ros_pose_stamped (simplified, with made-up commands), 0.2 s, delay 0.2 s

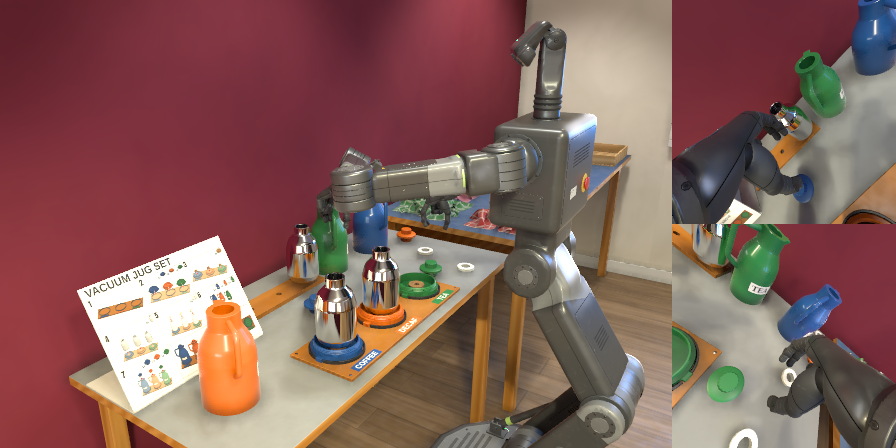R 400 -260 163, 0 0 -100, 100 0 0, 55, tips 15 12 124, 24 82 125, 6 82 126, -10 40 66, -21 39 59. L 541 119 260, -1 -1 -100, -97 25 1, 68, tips 15 -5 124, 24 -88 125, 6 -88 126, -10 -40 66, -21 -39 60. Base. Camera -417 1425 811, 56 -76 -33, -81 -59 -2
right_pose: {position: {x: 0.4001, y: -0.2602, z: 0.1633}, orientation: {x: 0.706, y: 0.708, z: -0.002, w: 0.001}}
right_gripper: {position: 0.0554}
right_thumb: {thumb_x: 0.0150, thumb_y: 0.0117, thumb_z: 0.1245}
right_index: {index_x: 0.0237, index_y: 0.0816, index_z: 0.1252}
right_middle: {middle_x: 0.0061, middle_y: 0.0824, middle_z: 0.1257}
right_ring: {ring_x: -0.0095, ring_y: 0.0402, ring_z: 0.0657}
right_little: {little_x: -0.0215, little_y: 0.0387, little_z: 0.0592}
left_pose: {position: {x: 0.5408, y: 0.1189, z: 0.2598}, orientation: {x: 0.614, y: -0.789, z: 0.000, w: 0.007}}
left_gripper: {position: 0.0675}
left_thumb: {thumb_x: 0.0148, thumb_y: -0.0053, thumb_z: 0.1244}
left_index: {index_x: 0.0237, index_y: -0.0875, index_z: 0.1253}
left_middle: {middle_x: 0.0064, middle_y: -0.0880, middle_z: 0.1255}
left_ring: {ring_x: -0.0098, ring_y: -0.0401, ring_z: 0.0659}
left_little: {little_x: -0.0209, little_y: -0.0389, little_z: 0.0597}
base: {forward: 0.0000, left: 0.0000, turn_left: 0.000}

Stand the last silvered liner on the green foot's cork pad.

right_pose: {position: {x: 0.4007, y: -0.2608, z: 0.1633}, orientation: {x: 0.706, y: 0.708, z: -0.002, w: 0.001}}
right_gripper: {position: 0.0556}
right_thumb: {thumb_x: 0.0151, thumb_y: 0.0111, thumb_z: 0.1245}
right_index: {index_x: 0.0236, index_y: 0.0818, index_z: 0.1252}
right_middle: {middle_x: 0.0061, middle_y: 0.0822, middle_z: 0.1256}
right_little: {little_x: -0.0213, little_y: 0.0387, little_z: 0.0593}
left_pose: {position: {x: 0.6528, y: 0.0972, z: 0.2543}, orientation: {x: 0.687, y: -0.726, z: 0.002, w: 0.000}}
left_gripper: {position: 0.0673}
left_thumb: {thumb_x: 0.0149, thumb_y: -0.0053, thumb_z: 0.1244}
left_index: {index_x: 0.0237, index_y: -0.0877, index_z: 0.1253}
left_middle: {middle_x: 0.0059, middle_y: -0.0875, middle_z: 0.1255}
left_ring: {ring_x: -0.0098, ring_y: -0.0403, ring_z: 0.0660}
left_little: {little_x: -0.0206, little_y: -0.0388, little_z: 0.0596}
base: {forward: -0.0001, left: 0.0001, turn_left: 0.000}
